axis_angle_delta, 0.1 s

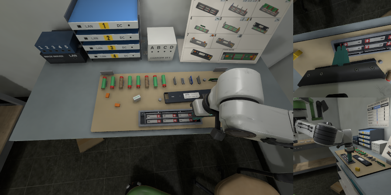R 676 59 35, 0 1 -100, -35 94 1, 1. Base. Head 18 65. Camera 500 214 471, 40 13 -91, 31 -95 0

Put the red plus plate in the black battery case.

position: 0.0 0.0 0.0; gripper: 1.5
base: 0.0 0.0 0.0
